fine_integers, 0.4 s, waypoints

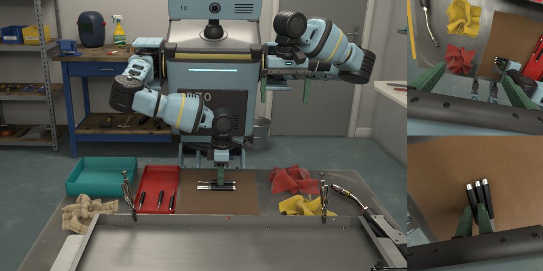R 384 34 25, 0 0 -100, 100 0 0, 12. L 450 210 329, 0 0 -100, 0 -100 0, 110. Base. Camera 1607 13 659, -93 -3 -36, -3 100 1
38435,3385,2523,22160,22238,11,1163,44955,21034,32908,-31371,-10,-30,11000,0,0,0

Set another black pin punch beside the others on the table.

38436,3382,2521,22154,22242,15,2663,44952,21032,32905,-31372,-11,-28,11000,-13,-9,0
